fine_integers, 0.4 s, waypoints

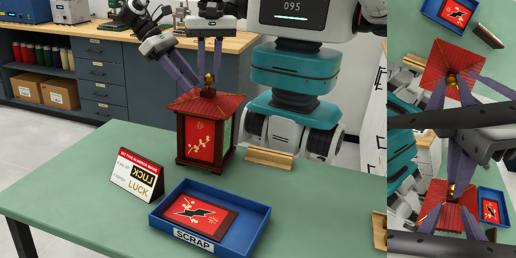R 409 -172 241, -15 69 -71, 98 21 0, 51. L 398 -120 264, 0 0 -100, 67 -74 0, 28. Base. Camera 1132 348 555, -72 -51 -46, -58 81 1
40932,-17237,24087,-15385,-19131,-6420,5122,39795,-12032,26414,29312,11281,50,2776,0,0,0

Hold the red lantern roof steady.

40966,-17229,24106,-15400,-19108,-6358,5122,39787,-12021,25572,29310,11276,-82,1777,23,-3,-2
